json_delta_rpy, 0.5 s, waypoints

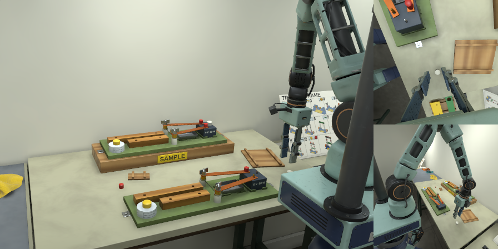R 387 -112 86, -1 1 -100, 100 0 -1, 38. Base. Camera -541 729 627, 85 -40 -35, -41 -91 4

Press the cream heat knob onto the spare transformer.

{"arm": {"position": {"x": 1.4, "y": -20.1, "z": -20.0}, "rotation": {"roll": -0.4, "pitch": -0.2, "yaw": 0.0}}, "base": {"forward": 0.2, "left": 0.0, "turn_left": 0.0}}
